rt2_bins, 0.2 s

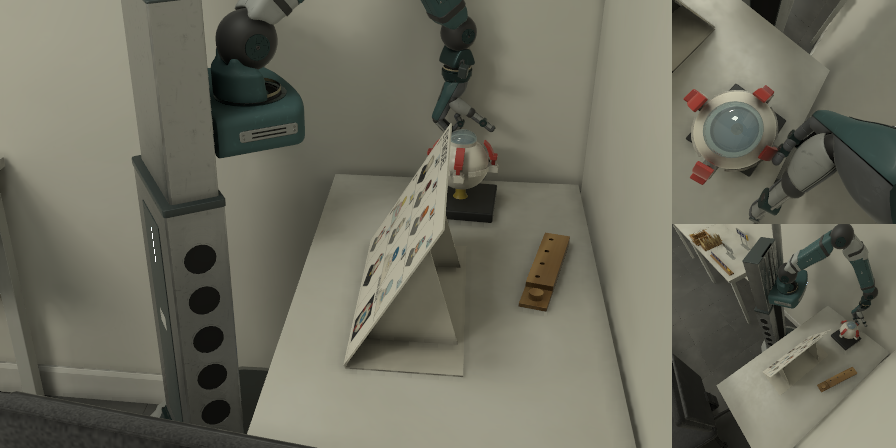R 548 -6 124, 44 -41 -80, -58 54 -60, 39, tips 15 -12 123, 20 44 120, 5 40 64. Base. Camera -426 -1558 887, 34 81 -47, 92 -40 -2

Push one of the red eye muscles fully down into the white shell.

0 128 128 128 128 128 128 133 128 128 128 129 134 130 128 128 128 128 128 128
